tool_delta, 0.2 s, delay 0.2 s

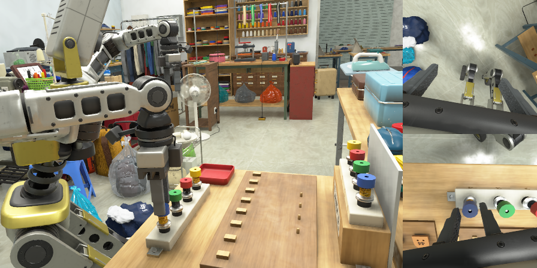R -92 295 571, 0 100 0, 7 0 100, 35. L -119 165 1263, 0 100 0, 38 0 -92, 110. Base. Camera 377, -2 27 96, 100 6 0

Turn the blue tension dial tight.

R500500500500500396500 L500500500 B500500500
